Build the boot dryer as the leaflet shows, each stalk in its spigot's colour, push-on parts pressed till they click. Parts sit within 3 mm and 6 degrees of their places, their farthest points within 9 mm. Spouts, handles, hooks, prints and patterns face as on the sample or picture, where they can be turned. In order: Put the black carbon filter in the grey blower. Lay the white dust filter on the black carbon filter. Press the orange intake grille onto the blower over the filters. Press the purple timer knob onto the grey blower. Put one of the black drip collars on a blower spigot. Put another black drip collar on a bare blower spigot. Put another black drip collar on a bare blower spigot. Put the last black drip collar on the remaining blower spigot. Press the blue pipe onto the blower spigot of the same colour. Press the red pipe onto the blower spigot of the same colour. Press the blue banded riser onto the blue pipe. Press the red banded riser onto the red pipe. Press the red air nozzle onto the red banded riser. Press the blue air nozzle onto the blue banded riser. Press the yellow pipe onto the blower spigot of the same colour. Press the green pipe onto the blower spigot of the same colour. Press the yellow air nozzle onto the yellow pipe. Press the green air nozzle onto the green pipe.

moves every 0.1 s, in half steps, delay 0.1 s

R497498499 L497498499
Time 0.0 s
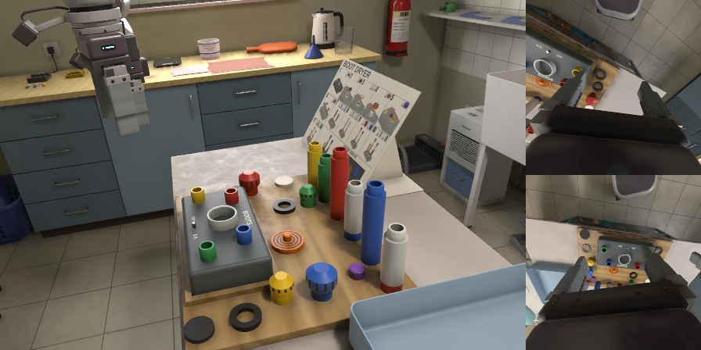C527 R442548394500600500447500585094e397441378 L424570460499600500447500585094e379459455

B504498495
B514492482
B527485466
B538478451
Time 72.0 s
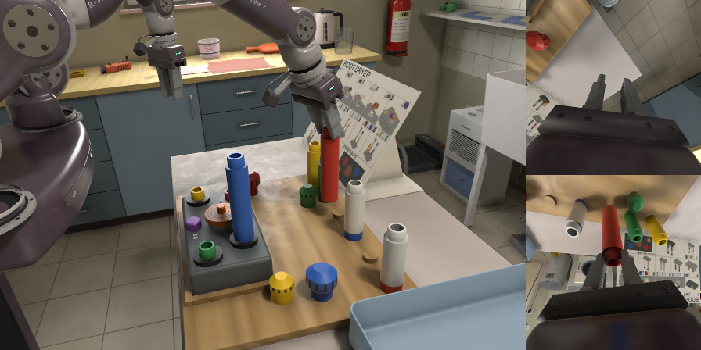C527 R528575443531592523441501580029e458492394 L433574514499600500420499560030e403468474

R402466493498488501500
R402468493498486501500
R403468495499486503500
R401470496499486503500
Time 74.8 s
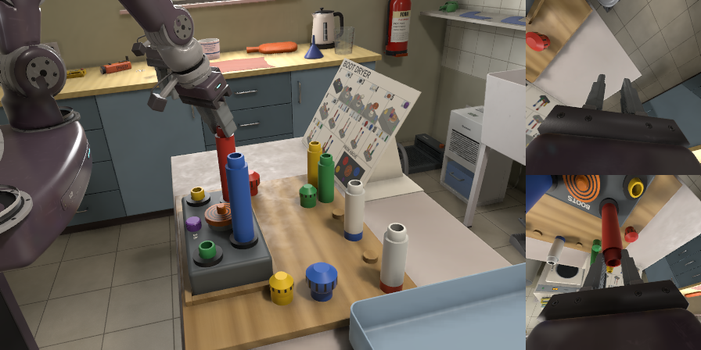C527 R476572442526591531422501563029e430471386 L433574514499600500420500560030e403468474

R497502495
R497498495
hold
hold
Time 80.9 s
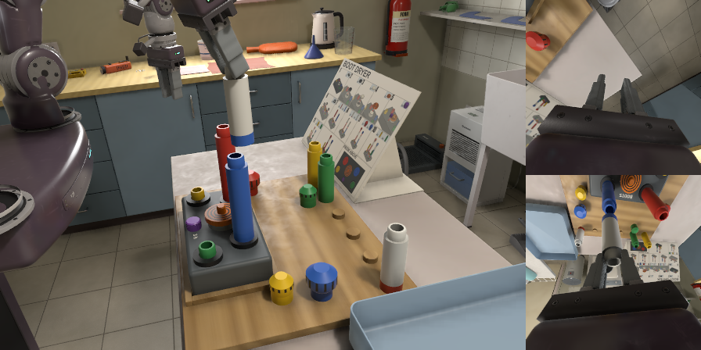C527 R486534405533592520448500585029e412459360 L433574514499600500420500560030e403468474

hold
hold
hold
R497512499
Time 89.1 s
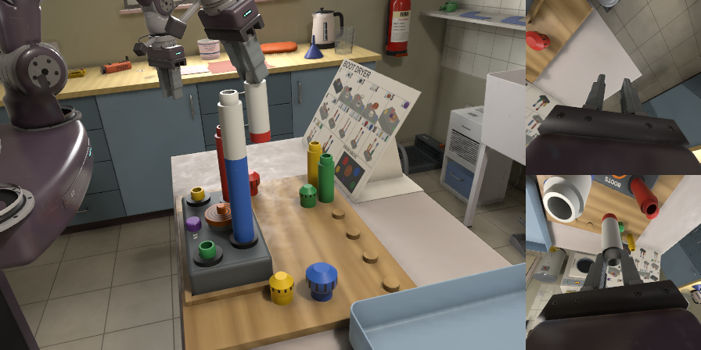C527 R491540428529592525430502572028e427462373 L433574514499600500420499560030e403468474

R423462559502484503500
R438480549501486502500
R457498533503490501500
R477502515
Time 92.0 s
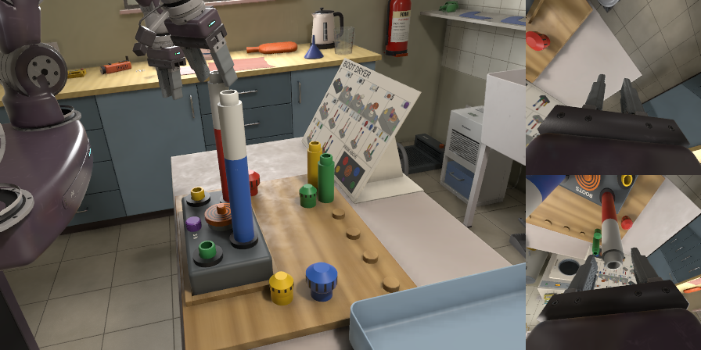C527 R475546441523593529423499563067e422463376 L433574514499600500420500560030e403468474

R498494497
R497476495
R499458498
R508462509502502499500
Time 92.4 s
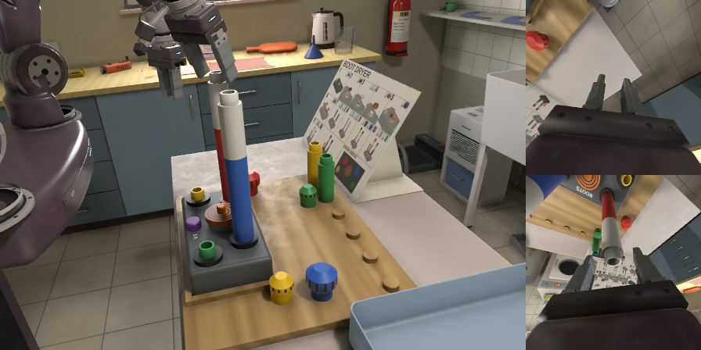C527 R475542441523593529423499563067e422462376 L433574514499600500420500560030e403468474

R515484523501504497500
R524516542501508497500
R530544557501512497500
R530562566501514497500
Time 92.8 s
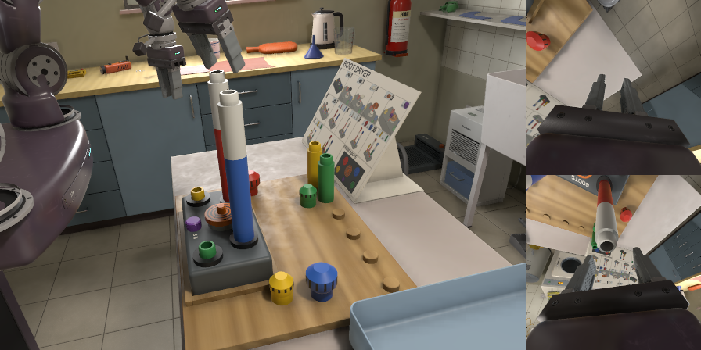C527 R479542449525592528426500567067e424464380 L433574514499600500420500560030e403468474

R526568566503514496500
R522572563504514495500
R517576559504512495500
R513580555506512494500
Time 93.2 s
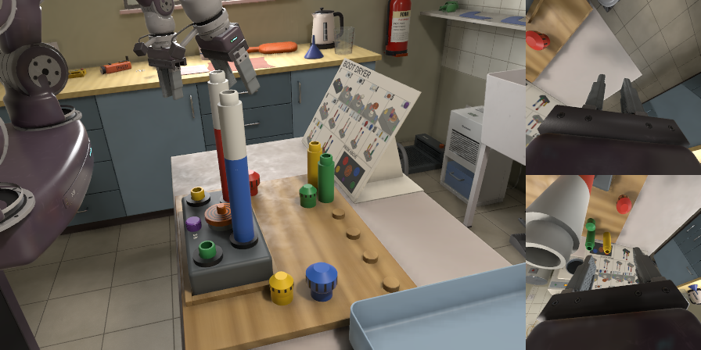C527 R486557463530592526433501575067e432474395 L433574514499600500420499560030e403468474

R510584550506514494500
R504590539506514494500
R496594530506514494500
R487594519506514494500
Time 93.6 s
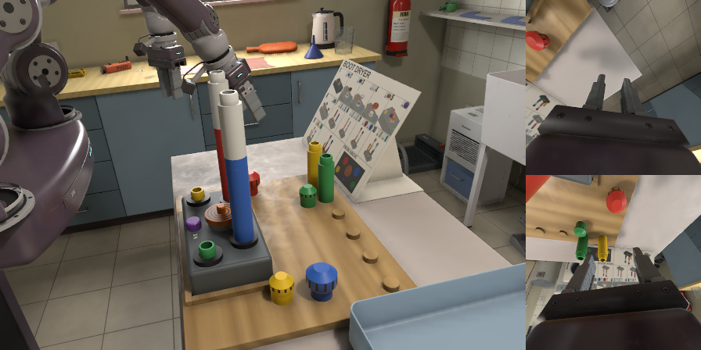C527 R488577474536590525442501581067e437487408 L433574514499600500420499560030e403468474

R484596509506514494500
R481596504506514494500
R482592501506512494500e497560531 Le501502502
R484574500504508495500
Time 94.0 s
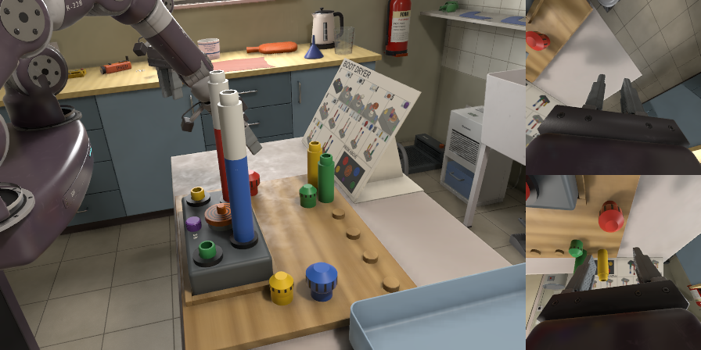C527 R485598477542588523451500587067e437500416 L433574514499600500420499560030e403468474

R487552498503504498500
R494528497502502499500
hold
hold
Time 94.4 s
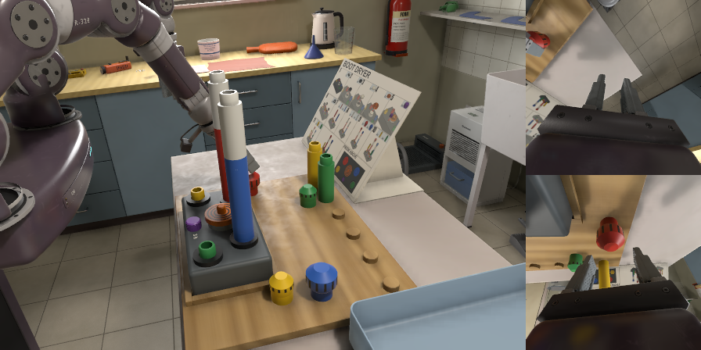C527 R484608477544587523454500589067e436509419 L433574514499600500420500560030e403468474

hold
R498514497
R498532497
R501542497
R501544497
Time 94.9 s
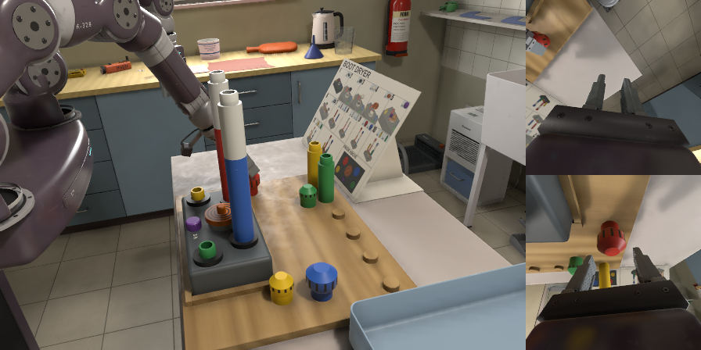C527 R484611477544587523454500589067e436512420 L433574514499600500420500560030e403468474

R498538497
R496526497
R497512499
hold
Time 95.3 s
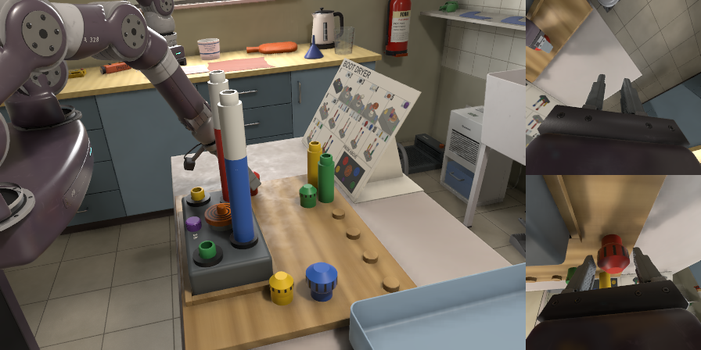C527 R484620477544587523454500589067e437519421 L433574514499600500420500560030e403468474

hold
hold
R498498497500500500475
hold
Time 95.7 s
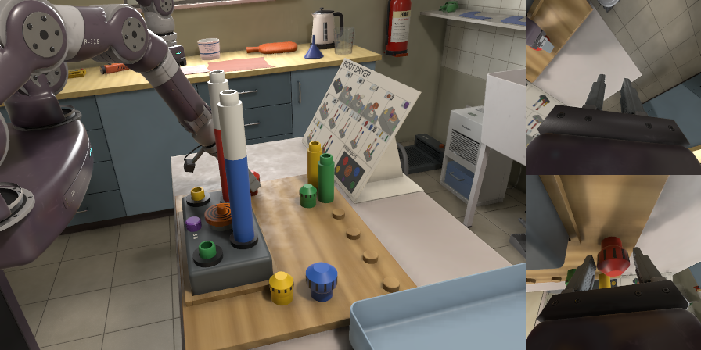C527 R484621477544587523454500589065e437520421 L433574514499600500420500560030e403468474

hold
hold
R499484498
R499462498
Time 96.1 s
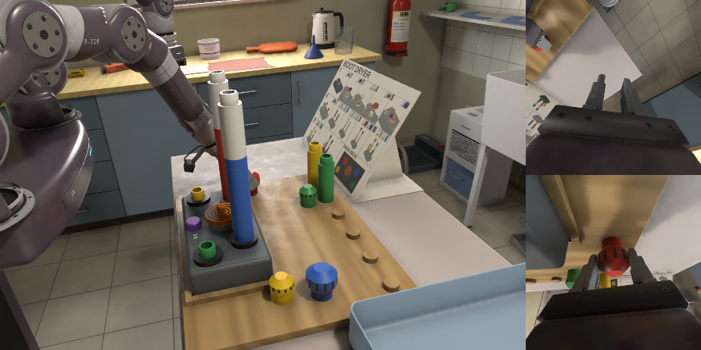C527 R484620477544587523454500589052e437520421 L433574514499600500420500560030e403468474

R497436499500498500500
R496414500500494500500
R496402500501492502500
R494398501501492502500
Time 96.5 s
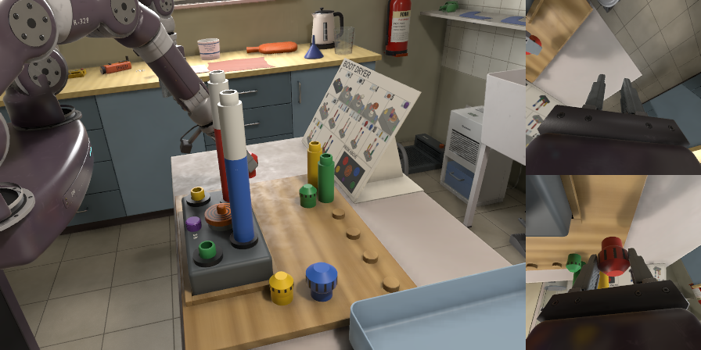C527 R483605477544586525451499587052e436509419 L433574514499600500420500560030e403468474

R493398499501492502500
R492398498499490503500
R493398495499490503500
R494398490501490502500
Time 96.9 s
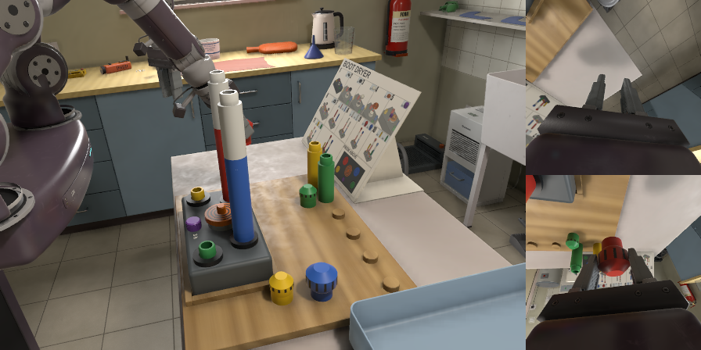C527 R482583477540587528445498584052e434492413 L433574514499600500420500560030e403468474

R495398482501490502500
R493400476499488503500
R493402467498488501500
R494404460500488500500
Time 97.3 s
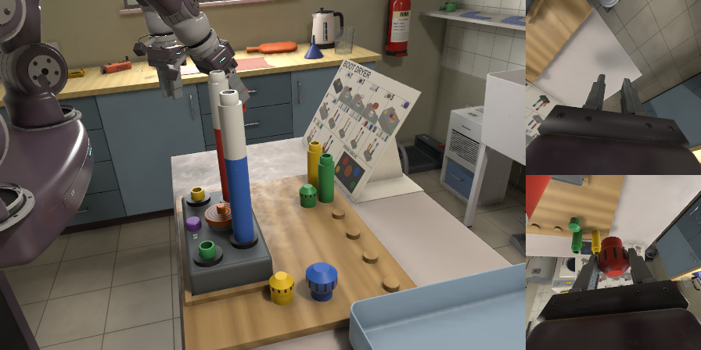C527 R481562473537587532438497579052e431479403 L433574514499600500420500560030e403468474

R492408454500488500500
R490412446498488501500
R492414440499488498500
R491418436499488498500
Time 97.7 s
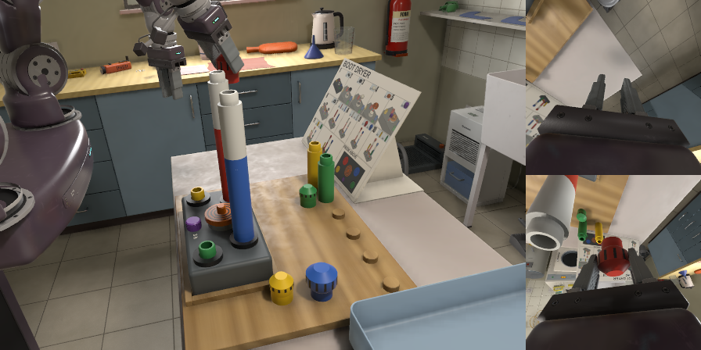C527 R479542463534587536431497573052e426468390 L433574514499600500420500560030e403468474

R489428428499488498500
R485444421498488497500
R486466425498490497500
R491492443497492499500
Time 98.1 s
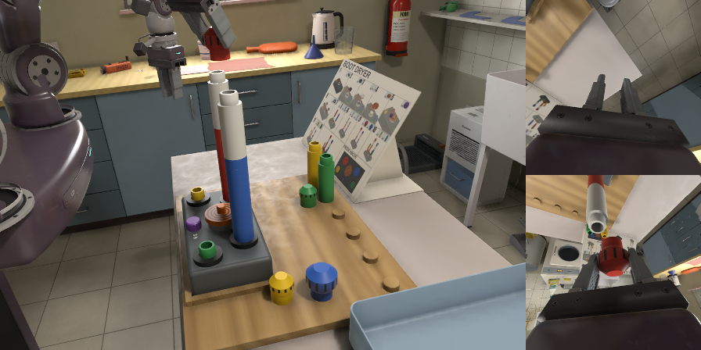C527 R477529449533586539425498567052e418460374 L433574514499600500420500560030e403468474

R494504464
R498504485499498498500
hold
R499500498500500500500
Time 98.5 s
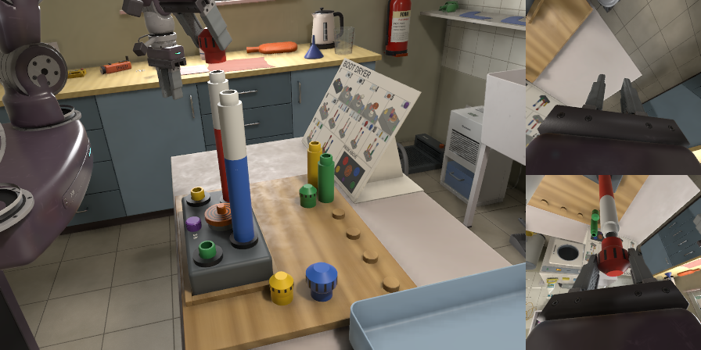C527 R475529441532586539423500564052e415459368 L433574514499600500420500560030e403468474

R498498497
R497506495
R497522495501500502500
R498528497
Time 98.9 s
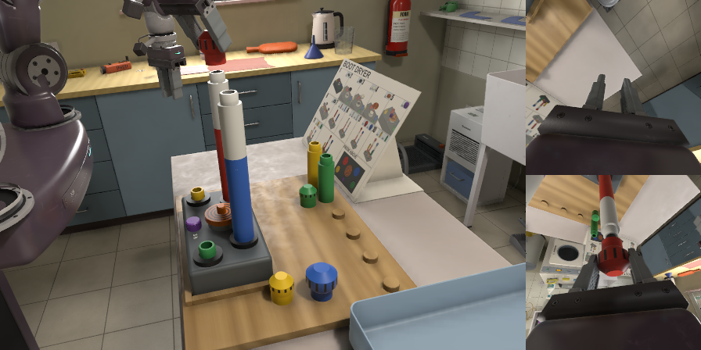C527 R475530441532586539423500564052e415459368 L433574514499600500420500560030e403468474

R498526497
R498524497
R498522497
R498524497
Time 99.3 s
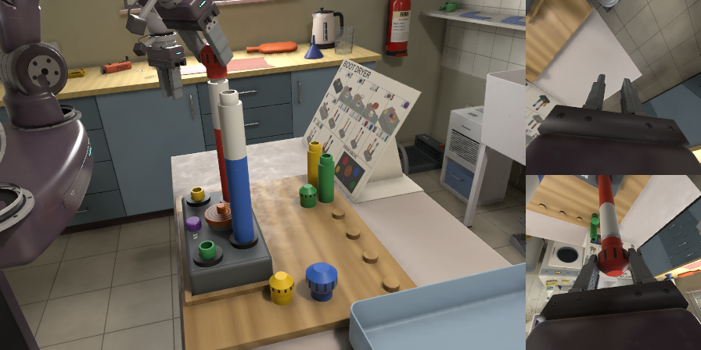C527 R475536441532586539423499564052e416459369 L433574514499600500420500560030e403468474

R499530498
R500530500
R502530499
R502522499
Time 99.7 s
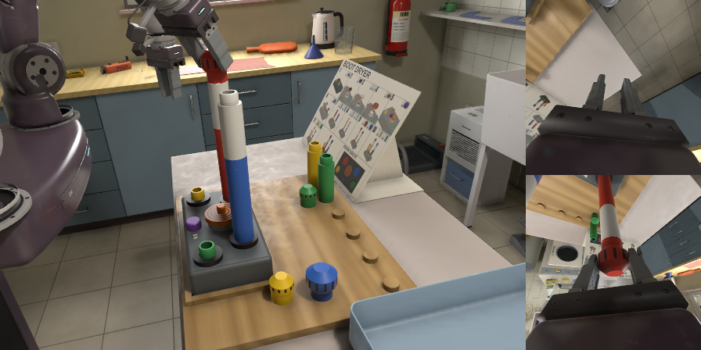C527 R475538441533585541423500564052e417460370 L433574514500600500420500560030e403468474

R499514498
R499512498
hold
R499510498
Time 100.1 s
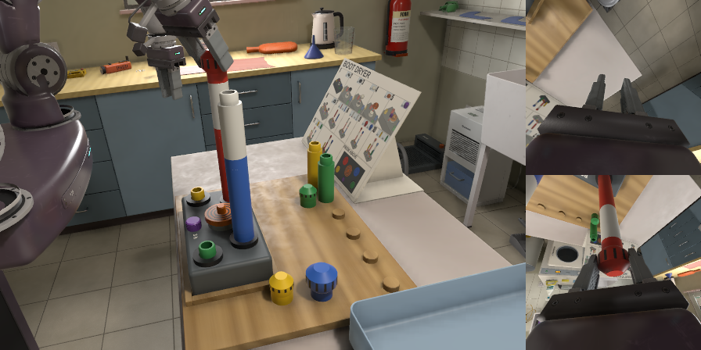C527 R475538441533586540423499564052e417460370 L433574514499600500420500560030e403468474

hold
hold
R499510498497500502515
hold
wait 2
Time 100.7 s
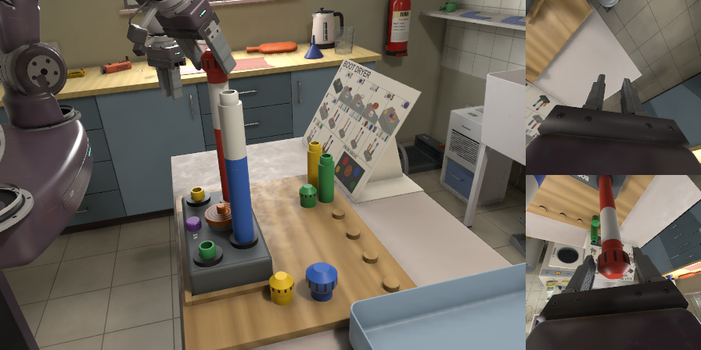C527 R475540441532586539423500564067e417460371 L433574514499600500420500560030e403468474

R498484497
R498460497
R499444494
R501436490
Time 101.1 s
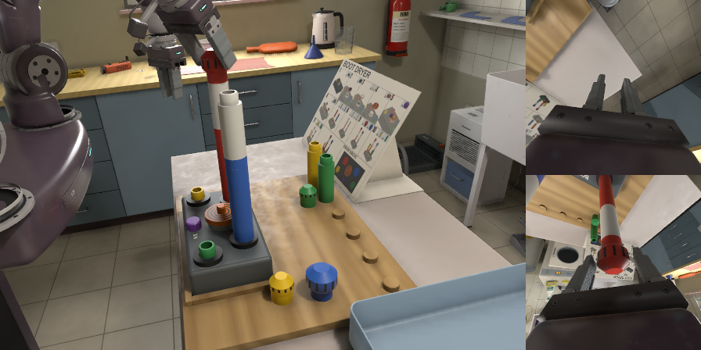C527 R475536441532587539423500564067e417459370 L433574514499600500420500560030e403468474

R513448474498500501500
R532468447495498503500
R547494428493498504500
R557518422492500502500
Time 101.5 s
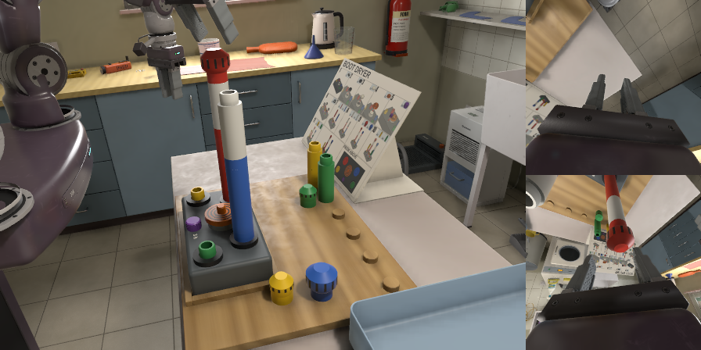C527 R479525436530588537422500563067e415458366 L433574514499600500420500560030e403468474

R560538423492500502500
R562548426492500502500
R559556430492500502500
R558560433494498501500
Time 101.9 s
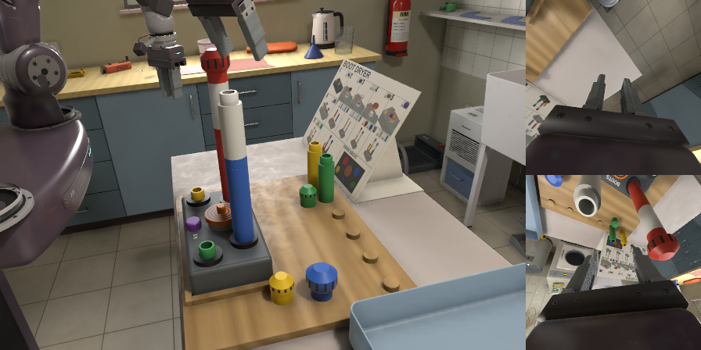C527 R490531421528590534422501562067e420459365 L433574514499600500420500560030e403468474

R554566433497498502500
R549572436497500502500
R542578440
R537582443498500501500
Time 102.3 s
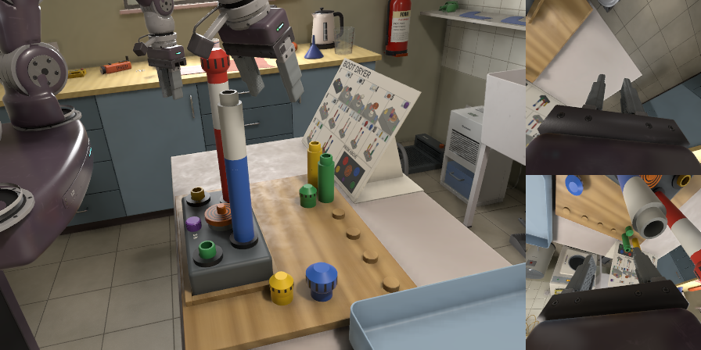C527 R504546406525592531421501561067e432463366 L433574514499600500420500560030e403468474

R531588448
R526592453498500501500
R520596459
R516600463497500499500
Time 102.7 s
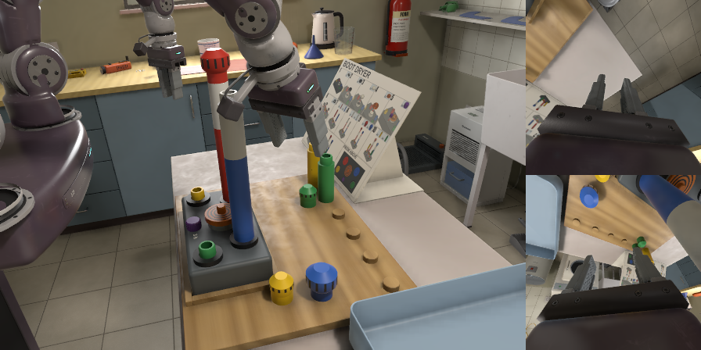C527 R512565395524592531420500561067e445470365 L433574514499600500420500560030e403468474

R513600465
R512602468500498500500
R509602472
R508600473500500500500e555566492 Le500502500
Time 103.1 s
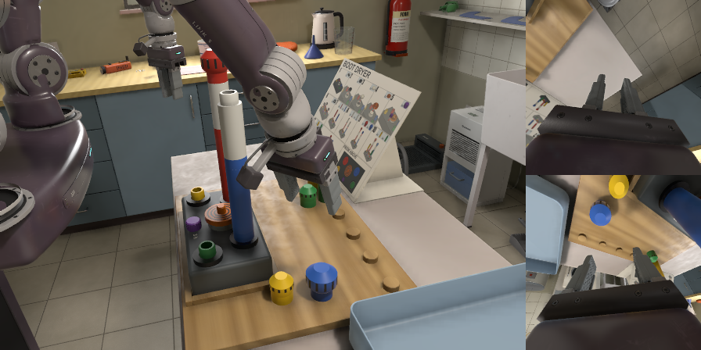C527 R516587388523593531420500560067e457482363 L433574514499600500420500560030e403468474

R506588478
R503568485
R500542491
R497518495
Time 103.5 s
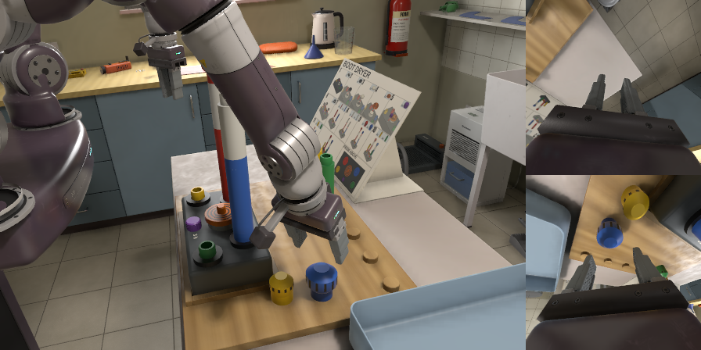C527 R518606384522593531420499559067e467495362 L433574514499600500420499560030e403468474

hold
hold
hold
hold
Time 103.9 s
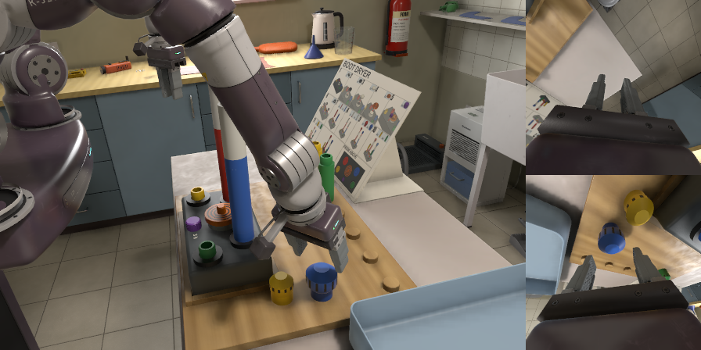C527 R518608383523593530420500560067e467497362 L433574514499600500420499560030e403468474

hold
hold
R498498501
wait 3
R499514498
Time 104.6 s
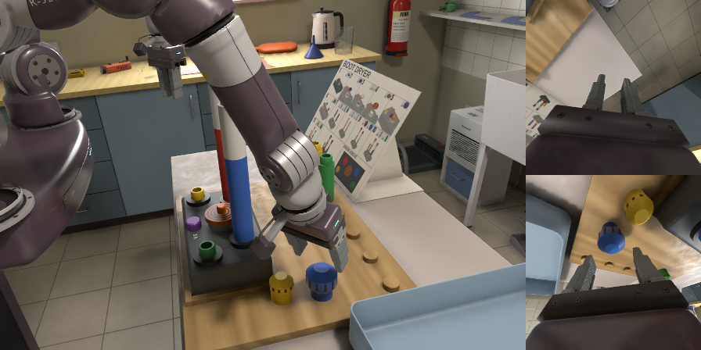C527 R518608383523593530420500560067e467497362 L433574514499600500420499560030e403468474

R499532498
R499542498
R499546498
R499538498
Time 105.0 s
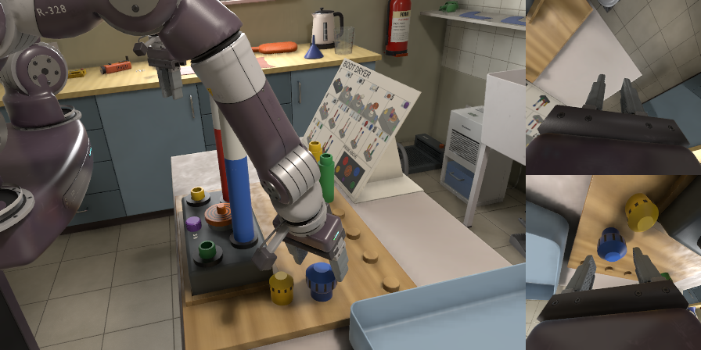C527 R518614383522593530420500560067e469502362 L433574514499600500420499560030e403468474

R496526497
R496512497
R497502499
hold
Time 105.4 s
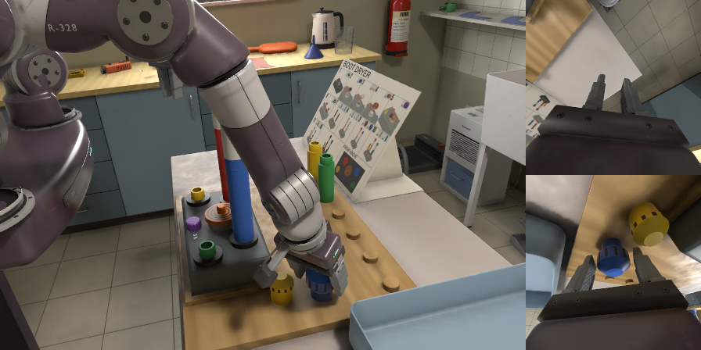C527 R518621383522593530420500560067e470508362 L433574514499600500420499560030e403468474

hold
R499498498500498500475
hold
hold
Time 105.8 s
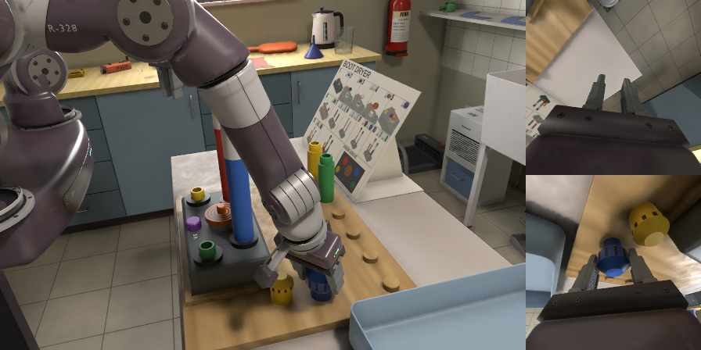C527 R518621383522593531419500559052e470508362 L433574514499600500420499560030e403468474

hold
R497494499
R497472499500502500500
R496444500
R487418505498504501500
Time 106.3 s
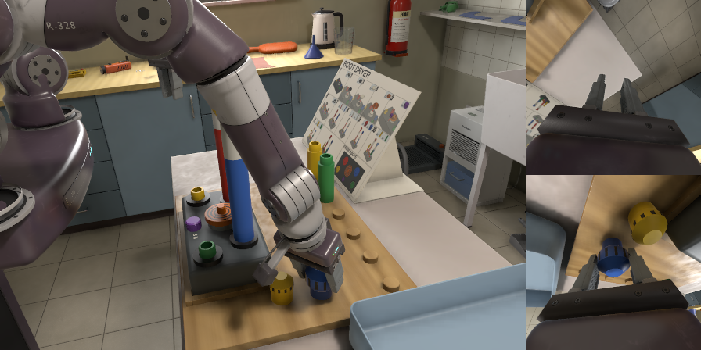C527 R518620383522593530419500559052e470506362 L433574514499600500420499560030e403468474

R480402509497508499500
R477394513497510499500
R474394515498512501500
R473394513498512501500
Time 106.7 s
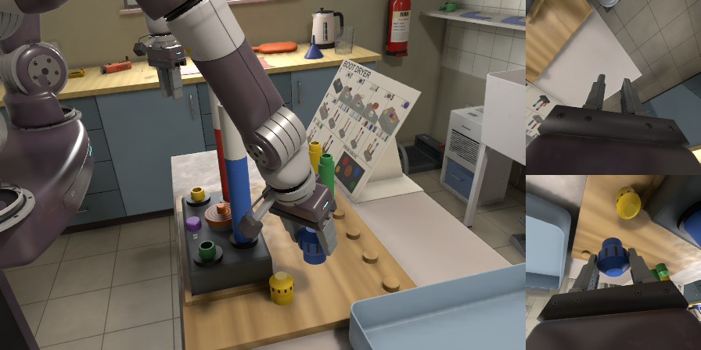C527 R515598385525593528423502564052e461488364 L433574514499600500420499560030e403468474

R475394512498512501500
R473394513498512501500
R473394513498512501500
R472394516498512501500
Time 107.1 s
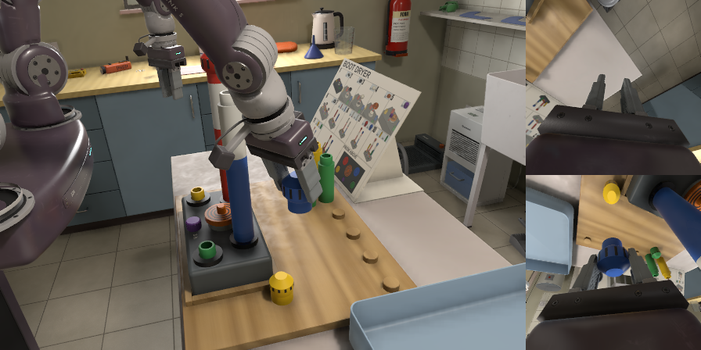C527 R509575388528593524430503571052e447471365 L433574514499600500420499560030e403468474

R471394514497512499500
R471394514497512499500
R469396515500512500500
R464398518502514499500
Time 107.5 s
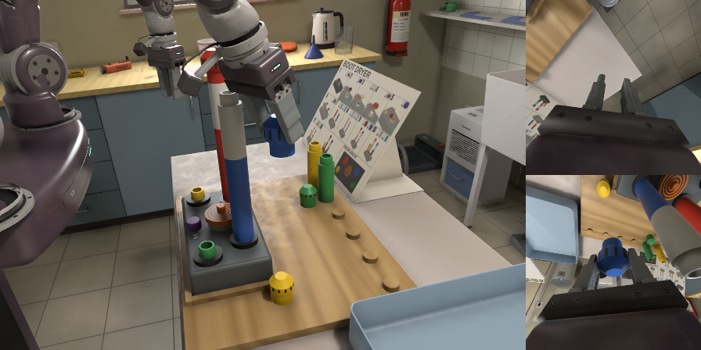C527 R503552391530593520437504577052e430461363 L433574514499600500420499560030e403468474

R456402525502514499500
R443418537502512499500
R434440546505508502500
R444470543506504503500
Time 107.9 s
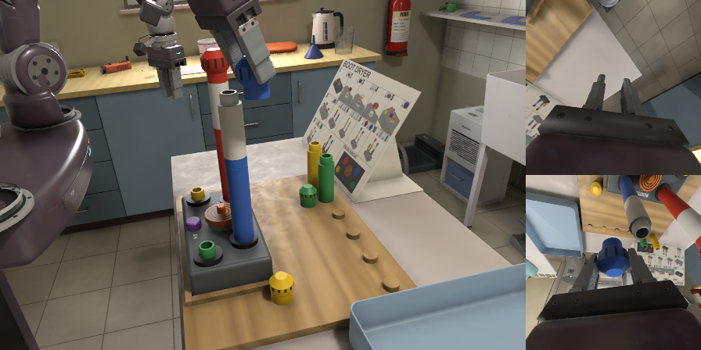C527 R493532397534593517445504583052e415457360 L433574514499600500420499560030e403468474

R459496533505502502500
R478504517504502503500
hold
hold
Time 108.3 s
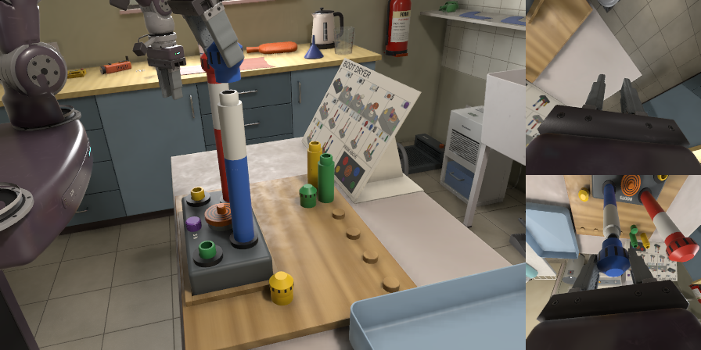C527 R484529405533592519447501585052e409456358 L433574514499600500420500560030e403468474

hold
R499516498
R496530497
R496530497
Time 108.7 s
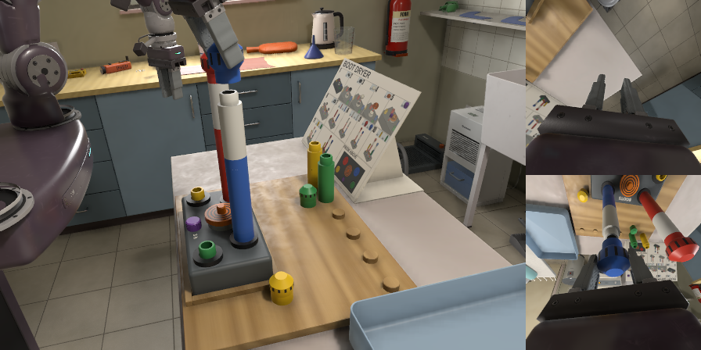C527 R484531405532593520447500585052e410456359 L433574514499600500420500560030e403468474

R498526497
R499524498501500502500
R499522498
R499526498
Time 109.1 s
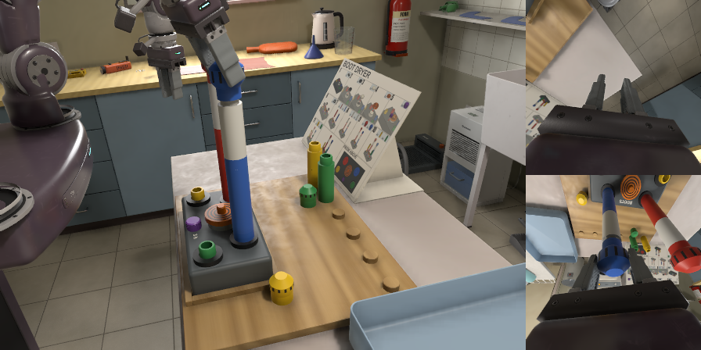C527 R484537405532593520447500585052e411457360 L433574514499600500420500560030e403468474

R500530500
R502528499
hold
R502518499
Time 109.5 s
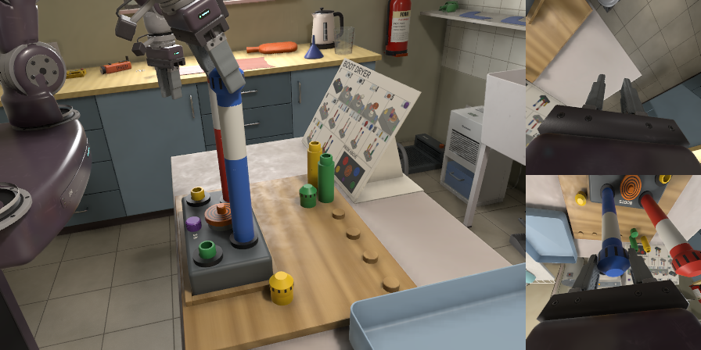C527 R484539405533592521447500585052e412457360 L433574514500600500420500560030e403468474

R501512497
hold
R499510498
hold
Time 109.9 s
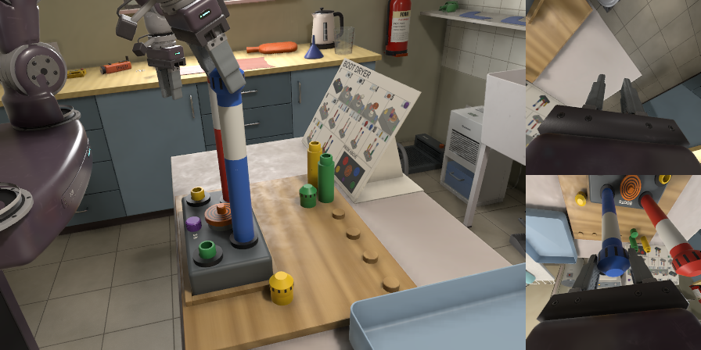C527 R484539405533592521447500585052e412457360 L433574514499600500420500560030e403468474

hold
R499510498498500501514 L502498499500500500513
hold
R502508499
L499498498
